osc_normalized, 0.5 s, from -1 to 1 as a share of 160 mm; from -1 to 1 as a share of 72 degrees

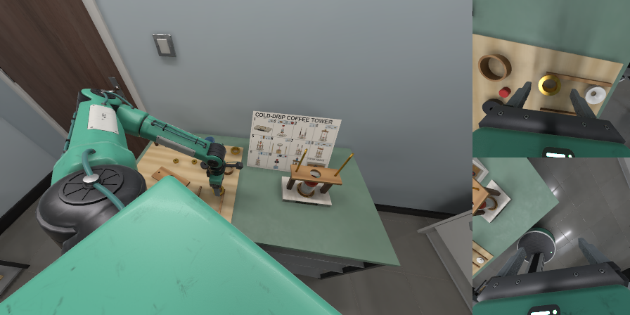R 486 -311 1148, 0 0 -100, 0 -100 0, 110. L 378 355 816, -1 0 -100, -86 -50 1, 81. Base. Head 38 49. Camera 115 49 1470, 51 41 -76, 62 -78 0

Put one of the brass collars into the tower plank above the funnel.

[0.002, 0.001, -0.001, 0.000, 0.000, 0.000, -1.00, -0.033, 0.075, -0.055, -0.004, -0.003, -0.001, -0.48, 0.000, 0.000, 0.000, 0.000, 0.000]
